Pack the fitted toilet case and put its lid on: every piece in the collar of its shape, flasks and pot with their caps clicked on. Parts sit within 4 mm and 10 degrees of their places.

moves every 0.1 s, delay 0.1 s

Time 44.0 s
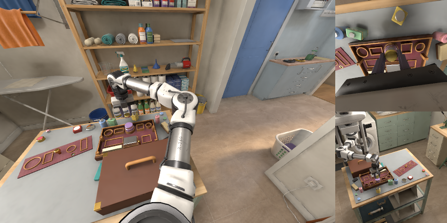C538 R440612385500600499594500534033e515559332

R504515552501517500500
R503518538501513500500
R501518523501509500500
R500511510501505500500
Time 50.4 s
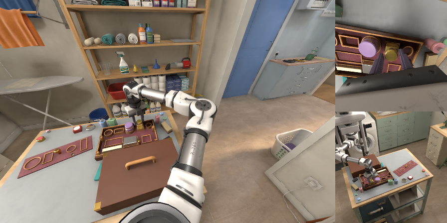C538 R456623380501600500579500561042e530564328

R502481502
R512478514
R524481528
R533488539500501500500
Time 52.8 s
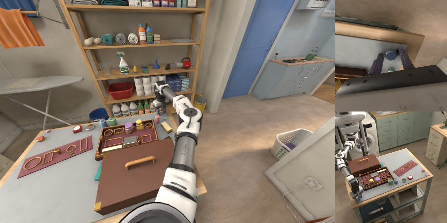C538 R490639417500600500581500558045e522577333

R500500500500500500472
hold
R500500500
hold
hold
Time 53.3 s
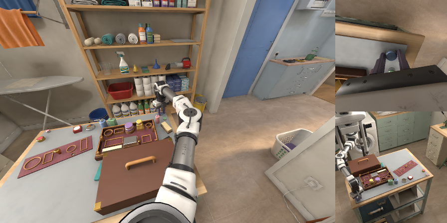C538 R490639417500600500581500558029e522577333

hold
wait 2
R500489500
R497477499
R489464496
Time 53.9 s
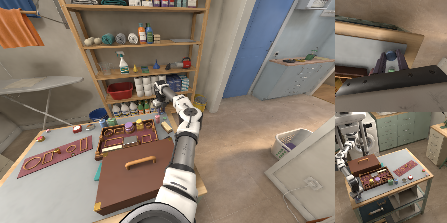C538 R490636417500600500581500558028e522576333

R477460492
R465462488
R456470485
R451479483
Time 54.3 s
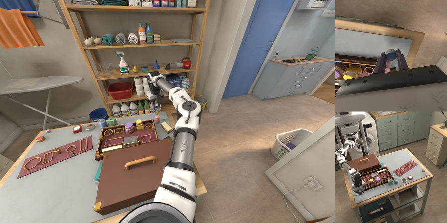C538 R479621414500600500581500558028e520568333

R447485482
R447490481
R446493481
R446496481
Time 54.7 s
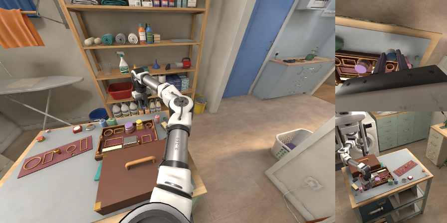C538 R458615407500600500581500558028e512564334

R445498481
R445499481
R445500481
R446500481
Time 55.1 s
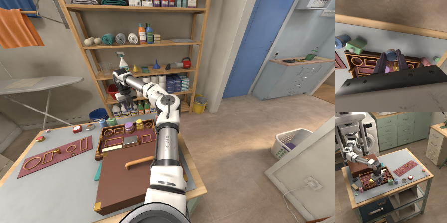C538 R435614399500600500581500558028e500563336

R446500481
R446500482
R446501482
R448503482
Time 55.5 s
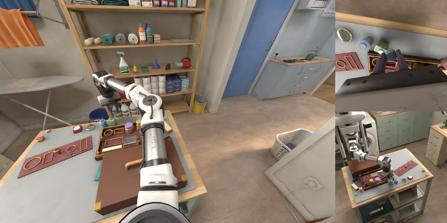C538 R413614392500600500581500558028e485563335

R452506483
R463509488500500501500
R476510492
R490507497
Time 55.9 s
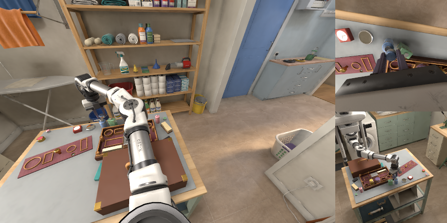C538 R396617386500600500581500558028e469565332

hold
R500500500
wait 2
R500502500
R500505501
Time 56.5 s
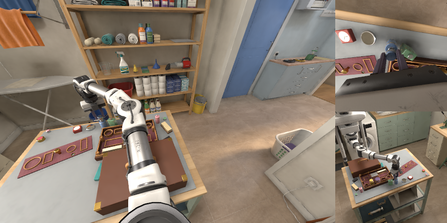C538 R394618386500600500581500558028e466566332

R500506501
R500506501
R500506500
R500506500
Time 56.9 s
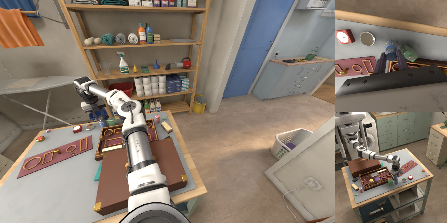C538 R394620386500600500581500558028e466567332

R500506500
R500506500
R500506500
R500506500
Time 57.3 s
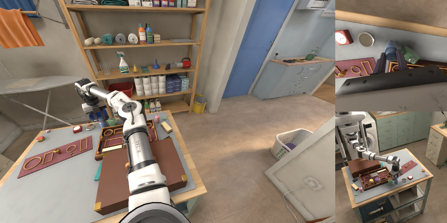C538 R394623386500600500581500558028e467569332

R500506500
R500506500
R500508500
R500509500
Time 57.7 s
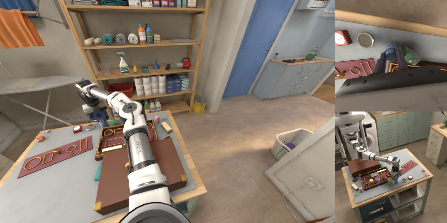C538 R394624386499600500581500558028e467569333

R500501501
hold
hold
hold
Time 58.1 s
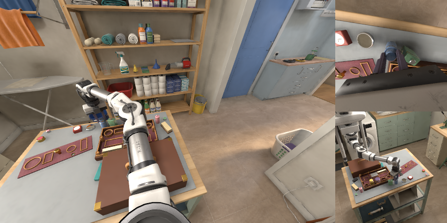C538 R394624386500600500581500558029e467569332

hold
hold
R500490500
R500478499
R502462498
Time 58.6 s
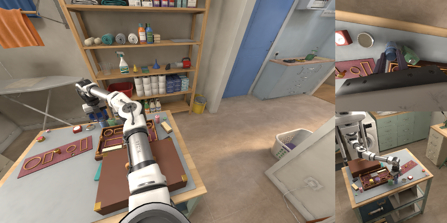C538 R394622386500600500581500558028e467569332

R505453494500500499500
R512451486
R519458477
R528477469
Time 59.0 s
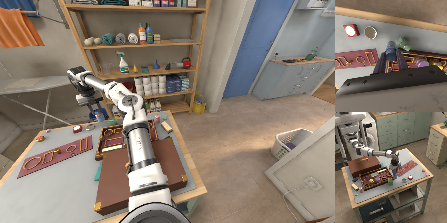C538 R397605382500600500581500558028e469560331

R532498463
R528521468
R519534477
R510536488
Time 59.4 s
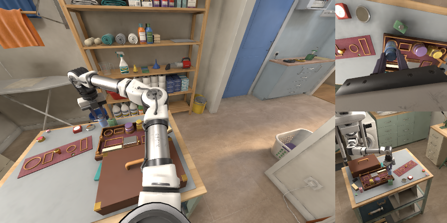C538 R408606370500600501581499558028e489556334

R504527495
R501514499
hold
R500500500
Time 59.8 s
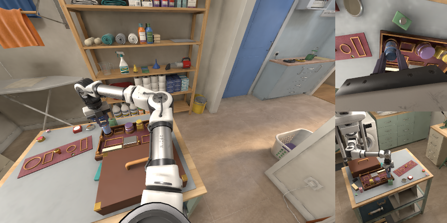C538 R409615367500600500581500558028e494560335

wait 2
R500502500
R500504500
R500506500
R499506500
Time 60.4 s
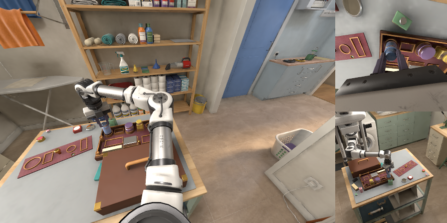C538 R410616368500600500581500558028e494561335

R499506500
R500506500
R500506500
R500505500
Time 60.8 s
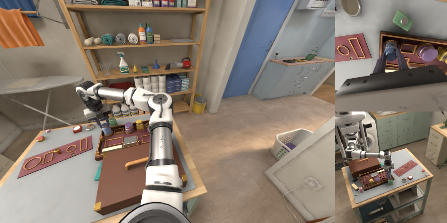C538 R409619368500600500581500558028e494562335

R500505499
R500506500
R501506500
R500504500
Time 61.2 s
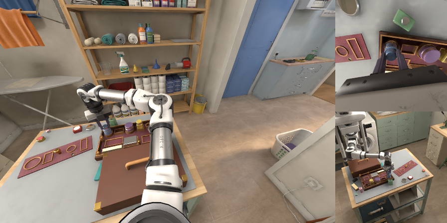C538 R409621368500600500581500558028e494563336

hold
hold
R500500500500500500510
R500501500500500500509
hold
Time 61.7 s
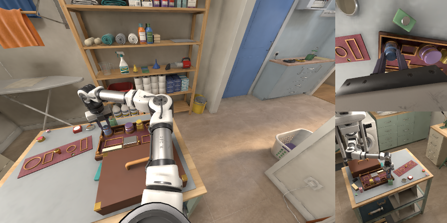C538 R409622368500600500581500558028e494564336

hold
hold
R500492500
R500482500
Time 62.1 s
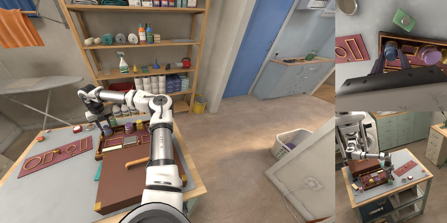C538 R409622368501600500581500558037e494564336

R494474510500502500500
R484474526500505500500
R475482539500507500500
R472494544500507500523
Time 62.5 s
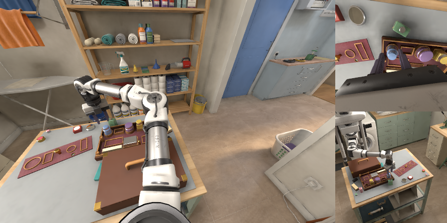C538 R405612374500600500584500554037e489560335

R477505538500505500500
R484511527501504500500
R492511515
hold
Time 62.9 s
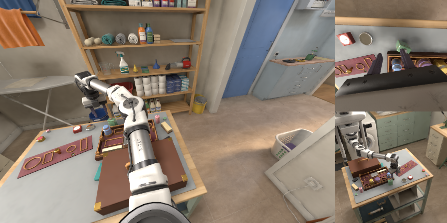C538 R397614387500600499588500548056e469564332

hold
hold
R499500500
hold
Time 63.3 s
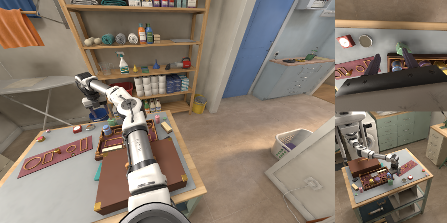C538 R397615388500600500588500548060e467564332

hold
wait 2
B500504500
B500511500
B500520500
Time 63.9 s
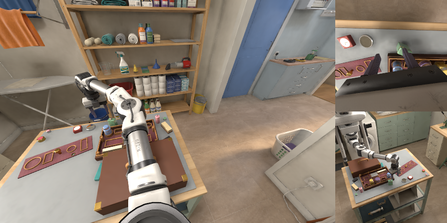C538 R397615388500600500588500548060e467564332

B501527500
B501532500
B501537500
B501540501
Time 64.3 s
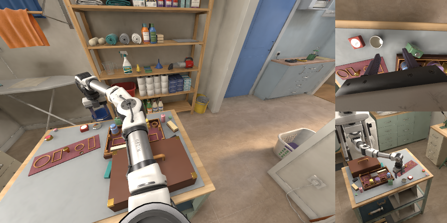C538 R397615388500600500588500548060e469564332

B501542501
B501542501
B501541500
B501538500
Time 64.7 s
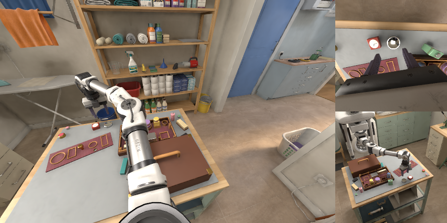C538 R397615388500600500588500548060e469564332

B501534500
B500528500
B500521500
B500514500
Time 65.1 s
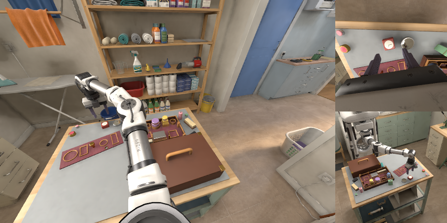C538 R397615388500600500588500548060e468564332

hold
hold
hold
hold
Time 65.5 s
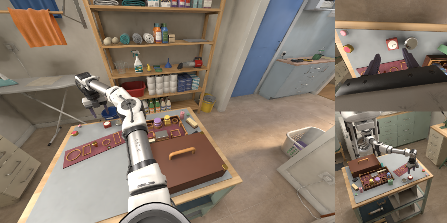C538 R397615388500600500588500548060e467564332

hold
R501510500
R502520501500501500500
R503531502
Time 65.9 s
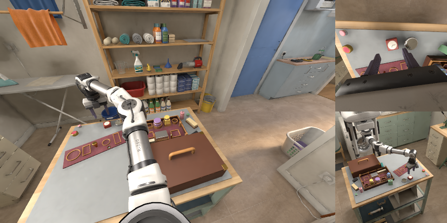C538 R397617388500600500588500548060e467565332

R502534502
R502534500
R501528500
R501522500
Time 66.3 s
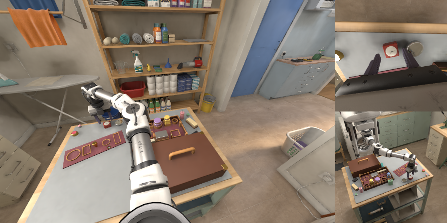C538 R398631389501600500588499548060e469571333

R500517500
R500510500
R500504500
hold
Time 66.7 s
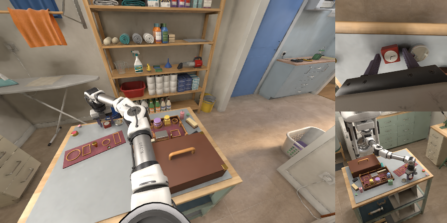C538 R398636389500600500588500548060e470575334

R500500500500500500472
hold
hold
hold
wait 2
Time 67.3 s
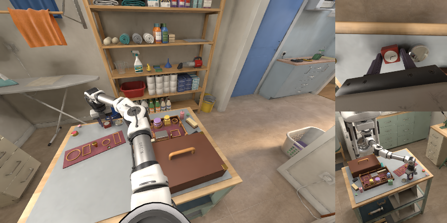C538 R398637389500600500588500548044e470575334

hold
hold
R500489500500501500500
R500476500
R501461500500501500500
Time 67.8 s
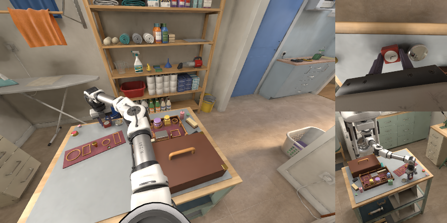C538 R398634389500600500588499547043e470574334

R503452499500502500500
R507446499500503500500
R515448498
R531465495500502500500
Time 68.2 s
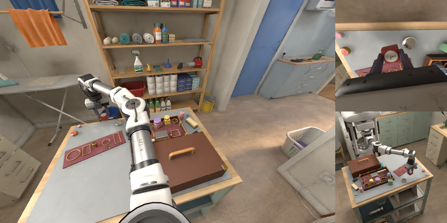C538 R400615388500600500590500544043e470565333

R547485492500503500500
R556498490499503500500
R557500489499503500500
R557501489
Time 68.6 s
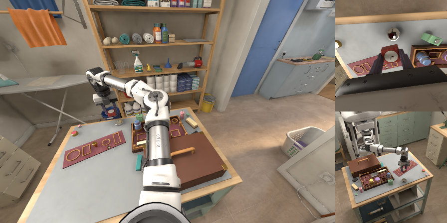C538 R418608385500600501591500541043e490558334

R558500489499502500500
R558500490499503500500
R557500490499503500500
R556501490499502500500
